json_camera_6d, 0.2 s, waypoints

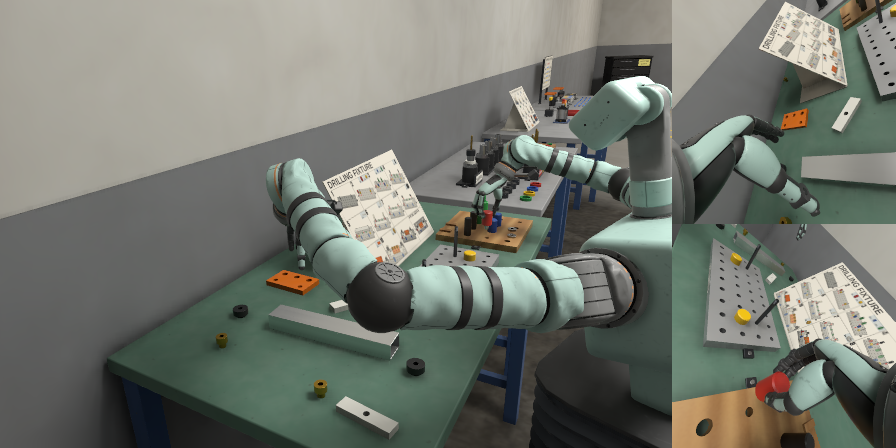R 445 -31 1434, 4 94 35, -98 11 -18, 23, tips 12 20 104, 21 55 106, 6 56 105. L -76 63 984, 4 94 35, 19 33 -92, 81, tips 13 10 103, 18 -89 104, 3 -90 105. Base. Camera 589, -4 -94 -34
{"right": {"position": [0.445, -0.031, 1.434], "rotation": [0.206, 0.335, -0.919, -0.978, 0.110, -0.179], "gripper": 0.023, "thumb": [0.012, 0.020, 0.104], "index": [0.021, 0.055, 0.106], "middle": [0.006, 0.056, 0.105]}, "left": {"position": [-0.076, 0.063, 0.984], "rotation": [0.981, -0.102, 0.164, 0.189, 0.334, -0.924], "gripper": 0.081, "thumb": [0.013, 0.010, 0.103], "index": [0.018, -0.089, 0.104], "middle": [0.003, -0.090, 0.105]}, "base": [0.000, 0.000, 0.000]}

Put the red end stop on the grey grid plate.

{"right": {"position": [0.420, -0.031, 1.391], "rotation": [0.146, 0.338, -0.930, -0.989, 0.082, -0.125], "gripper": 0.009, "thumb": [0.013, 0.034, 0.101], "index": [0.020, 0.049, 0.104], "middle": [0.005, 0.050, 0.103]}, "left": {"position": [-0.076, 0.064, 0.984], "rotation": [0.980, -0.105, 0.168, 0.194, 0.334, -0.923], "gripper": 0.081, "thumb": [0.013, 0.010, 0.103], "index": [0.018, -0.089, 0.104], "middle": [0.003, -0.090, 0.105]}, "base": [0.000, 0.000, 0.000]}
